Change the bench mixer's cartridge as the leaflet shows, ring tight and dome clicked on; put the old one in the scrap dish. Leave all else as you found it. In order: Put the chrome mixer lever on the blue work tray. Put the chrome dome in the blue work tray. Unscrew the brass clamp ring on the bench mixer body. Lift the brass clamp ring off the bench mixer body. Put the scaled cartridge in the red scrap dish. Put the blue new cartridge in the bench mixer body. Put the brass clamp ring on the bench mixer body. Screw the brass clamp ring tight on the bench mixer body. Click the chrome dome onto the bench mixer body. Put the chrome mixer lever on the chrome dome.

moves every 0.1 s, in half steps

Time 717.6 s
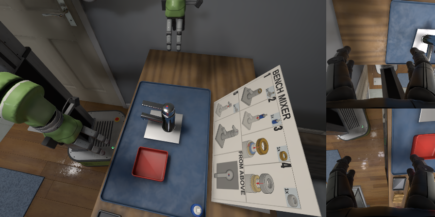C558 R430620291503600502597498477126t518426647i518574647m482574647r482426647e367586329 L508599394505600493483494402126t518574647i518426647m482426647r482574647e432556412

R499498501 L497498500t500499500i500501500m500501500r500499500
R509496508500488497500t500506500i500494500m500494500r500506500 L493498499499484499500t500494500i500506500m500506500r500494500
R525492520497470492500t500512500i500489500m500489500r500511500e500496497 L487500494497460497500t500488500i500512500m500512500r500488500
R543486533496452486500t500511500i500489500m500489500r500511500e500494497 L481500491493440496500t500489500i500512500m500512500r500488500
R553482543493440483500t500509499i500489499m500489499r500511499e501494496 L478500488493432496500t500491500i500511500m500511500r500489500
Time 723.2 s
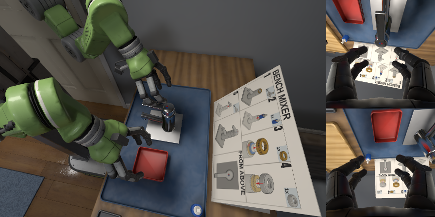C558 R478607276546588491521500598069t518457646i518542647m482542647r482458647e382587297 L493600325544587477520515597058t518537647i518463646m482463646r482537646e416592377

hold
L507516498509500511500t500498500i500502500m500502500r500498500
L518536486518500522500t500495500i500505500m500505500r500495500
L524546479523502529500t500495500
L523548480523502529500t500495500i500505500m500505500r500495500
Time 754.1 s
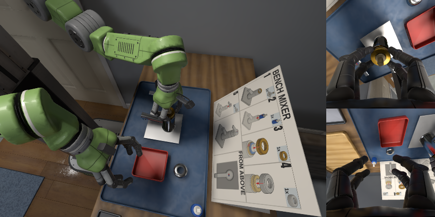C558 R471610271545588487527500596054t518465646i518535646m482535647r482465646e377589298 L499624321499600500433500426030t519523647i518477647m482477647r482524647e436572365

L499500501500482500500t500489496i500515495m500516494r500485495
L499500501499464499500t500482493i500522490m500525490r500475490
L497498500500444497500t500482493i500523490m500525490r500475490
L499496501500418500500
L499496501500400500500
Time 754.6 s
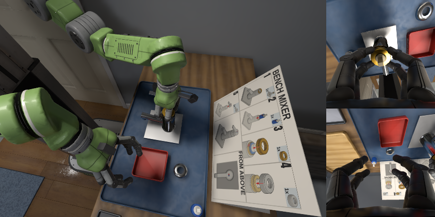C558 R471610271545588487527500596054t518465646i518535646m482535647r482465646e377589298 L499624321500600500468500405025t519521646i518479646m482479646r482522646e436573365

L499496501500390500500
L499496501500388500500
L499496501500388500500
L499496501500388500500
L499496501500388500500
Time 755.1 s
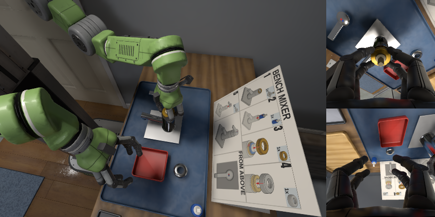C558 R471610271545588487527500596054t518465646i518535646m482535647r482465646e377589298 L499624321500600500561500421025t519521646i518479646m482479646r482522646e437576364

L499496501500388500500
L499496501501388499500
L499496501501388499500
L499496501500388500500
L499496501500388500500
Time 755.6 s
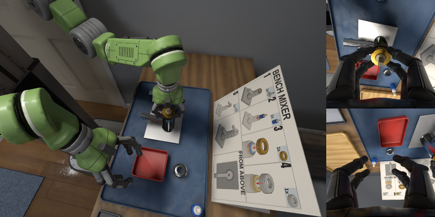C558 R471610271545588487527500596054t518465646i518535646m482535647r482465646e377589298 L499624321500600500600500508025t519520646i518479646m482479646r482522646e437578364

L499496501500388500500
L499496501500388500500
L499496501500388500500
L499496501500388500500
L499496501500388500500
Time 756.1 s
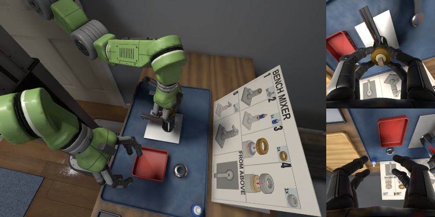C558 R471610271545588487527500596054t518465646i518535646m482535647r482465646e377589298 L499624321500600500548500588025t520521646i518479646m482479646r482522646e437579364

L500496503500388500500
L500496503500390500500
L499496501500388500500
L499496501500388500500
L499496501499388499500
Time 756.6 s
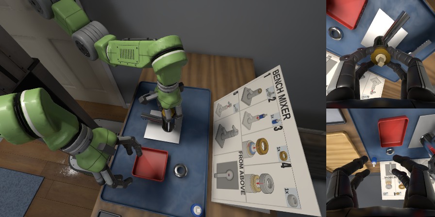C558 R471610271545588487527500596054t518465646i518535646m482535647r482465646e377589298 L499624321500600501453499588025t520521646i518479646m482479646r482522646e437580364

L497496503499388499500
L497496503500396500500
L499496501500432500500
L499496501500472500500
hold
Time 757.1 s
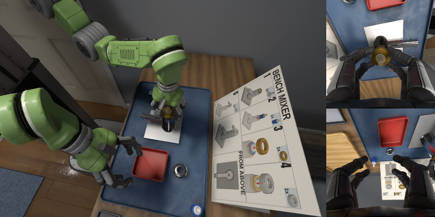C558 R471610271545588487527500596054t518465646i518535646m482535647r482465646e377589298 L499624321500600500407500537025t520521646i518479646m482479646r482522646e437580364

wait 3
Li501522491m501523490r501476490
Lt498484494i501522491m501523490r501476490
Li501522491m501523490r501476490
Li501522491m501523490r501476490
Li501522491m501523490r501476490
Li501522491m501523490r501476490
Lt499492497i501512496m501512496r501488496
Lt500499500i500501500m500501500r500499500
Lt500501500i500499500m500499500r500501500
L497496503500502500500t500501500i500499500m500499500r500501500
L497496503500504500500t500501500i500498500m500498500r500501500
L499498501500506500500t500502500i500498500m500498500r500501500
